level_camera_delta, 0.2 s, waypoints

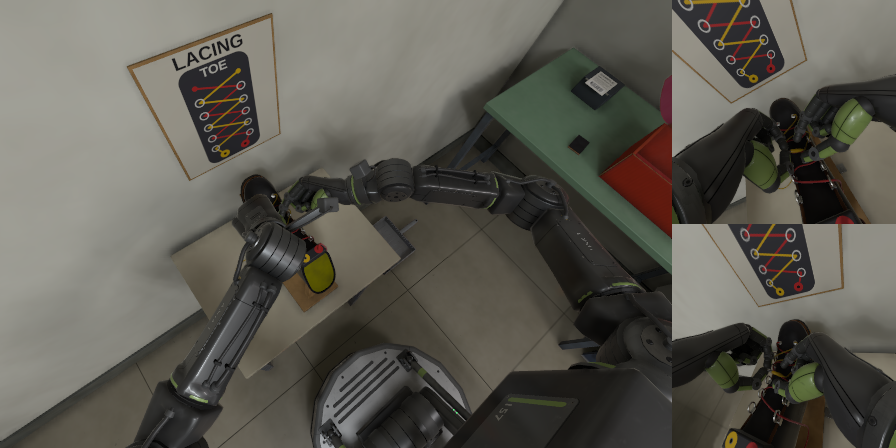R -29 614 290, -61 53 -60, -63 14 76, 9, tips 15 32 125, 14 70 126, 6 44 74, -9 40 66, -22 39 59. L -58 615 277, 15 98 16, 61 3 -79, 0, tips 18 -36 106, 20 -50 108, 6 -44 67, -10 -41 60, -22 -40 54. Base. Camera 800, 10 90 42, 99 -11 0

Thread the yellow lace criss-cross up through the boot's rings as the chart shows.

R501501503506502496499t500501500i497499499m500500500r500500500l500500499 L500500500t500497499i500503498m500500500r500500500l500500500 B500500500
